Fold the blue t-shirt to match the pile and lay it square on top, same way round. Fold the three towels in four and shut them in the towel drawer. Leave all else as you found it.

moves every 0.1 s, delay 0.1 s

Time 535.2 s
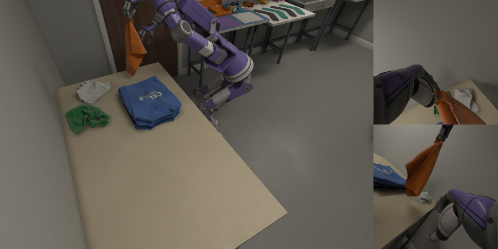C547 R425686636467587463442450435056t514511625i521582626m504583626r487583622e495671731 L420617570468592479574538556002t515457622i520441625m504440625r487445622e494630552

L497503496501489499500
L496502496501488499500
L496502496501488498500
L496502497501489498500
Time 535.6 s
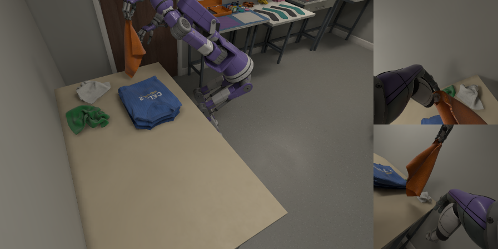C547 R425686636467587463442450435056t514511625i521582626m504583626r487583622e495671731 L419618568474594476564535568002t515458622i520441625m504440625r487445622e493629559

L497503497501489498500
L497503497501489499500
L497502497501491499500
L497501498501493499500
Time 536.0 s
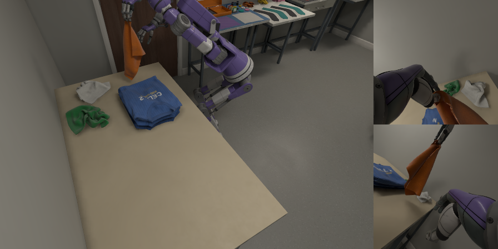C547 R425686636467587463442450435056t514511625i521582626m504583626r487583622e495671731 L418619567480595474555533577002t514458622i520441625m504440625r487445622e493628568

L498501497500494499500
L499500499500496500500
L499500499
L500500500500499500500
